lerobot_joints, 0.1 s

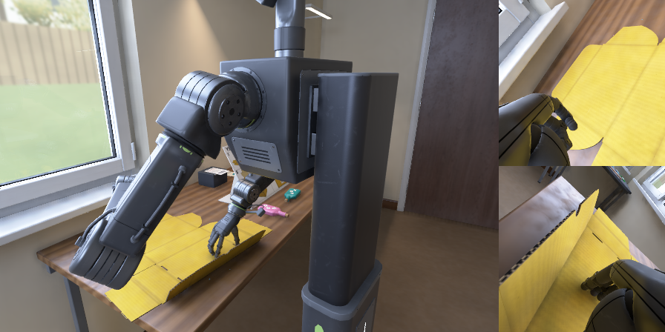R joints 44 39 -103 109 32 -31 4, 296 -26 13, 6 -1 -100, 10 99 -1, 80, tips 12 -7 104, 16 84 106, 1 86 104, -11 86 102, -23 84 88. L joints 12 38 -34 110 31 -66 19, 454 173 95, -11 0 -99, -92 37 10, 31, tips 12 -9 91, 13 -69 91, 5 -37 62, -8 -33 56, -18 -33 50. Torso joints 811. Base. Camera -310 551 552, 63 -72 -29, -76 -65 -1
{"right_j1.pos": 44.2, "right_j2.pos": 38.6, "right_j3.pos": -102.6, "right_j4.pos": 108.6, "right_j5.pos": 32.5, "right_j6.pos": -31.2, "right_j7.pos": 4.3, "right_grip.pos": 99, "right_thumb_x.pos": 12.5, "right_thumb_y.pos": -7.1, "right_thumb_z.pos": 104.2, "right_index_x.pos": 16.4, "right_index_y.pos": 84.4, "right_index_z.pos": 105.7, "right_middle_x.pos": 0.7, "right_middle_y.pos": 86.4, "right_middle_z.pos": 103.7, "right_ring_x.pos": -10.6, "right_ring_y.pos": 85.9, "right_ring_z.pos": 102.2, "right_little_x.pos": -23.5, "right_little_y.pos": 84.4, "right_little_z.pos": 87.7, "left_j1.pos": 12.2, "left_j2.pos": 38.2, "left_j3.pos": -33.6, "left_j4.pos": 109.6, "left_j5.pos": 31.4, "left_j6.pos": -65.8, "left_j7.pos": 18.6, "left_grip.pos": 38, "left_thumb_x.pos": 12.5, "left_thumb_y.pos": -9.5, "left_thumb_z.pos": 90.9, "left_index_x.pos": 12.8, "left_index_y.pos": -69.3, "left_index_z.pos": 91.1, "left_middle_x.pos": 5.1, "left_middle_y.pos": -36.8, "left_middle_z.pos": 62.0, "left_ring_x.pos": -8.3, "left_ring_y.pos": -33.4, "left_ring_z.pos": 55.7, "left_little_x.pos": -17.9, "left_little_y.pos": -32.8, "left_little_z.pos": 50.2, "t1.pos": 811.4, "forward.pos": 0.0, "left.pos": 0.0, "turn_left.pos": 0.0}

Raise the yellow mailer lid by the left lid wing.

{"right_j1.pos": 43.9, "right_j2.pos": 37.7, "right_j3.pos": -103.5, "right_j4.pos": 106.6, "right_j5.pos": 33.0, "right_j6.pos": -30.9, "right_j7.pos": 3.7, "right_grip.pos": 98, "right_thumb_x.pos": 12.6, "right_thumb_y.pos": -7.4, "right_thumb_z.pos": 105.0, "right_index_x.pos": 17.9, "right_index_y.pos": 86.0, "right_index_z.pos": 104.7, "right_middle_x.pos": 3.5, "right_middle_y.pos": 86.1, "right_middle_z.pos": 105.4, "right_ring_x.pos": -10.5, "right_ring_y.pos": 85.9, "right_ring_z.pos": 102.2, "right_little_x.pos": -23.6, "right_little_y.pos": 85.6, "right_little_z.pos": 87.5, "left_j1.pos": 23.9, "left_j2.pos": 32.3, "left_j3.pos": -35.9, "left_j4.pos": 90.9, "left_j5.pos": 38.7, "left_j6.pos": -63.4, "left_j7.pos": 7.7, "left_grip.pos": 38, "left_thumb_x.pos": 12.5, "left_thumb_y.pos": -9.5, "left_thumb_z.pos": 90.9, "left_index_x.pos": 12.7, "left_index_y.pos": -69.9, "left_index_z.pos": 91.2, "left_middle_x.pos": 5.9, "left_middle_y.pos": -36.8, "left_middle_z.pos": 62.1, "left_ring_x.pos": -8.4, "left_ring_y.pos": -33.3, "left_ring_z.pos": 55.2, "left_little_x.pos": -17.3, "left_little_y.pos": -32.3, "left_little_z.pos": 50.2, "t1.pos": 810.5, "forward.pos": 0.0, "left.pos": 0.0, "turn_left.pos": 0.0}
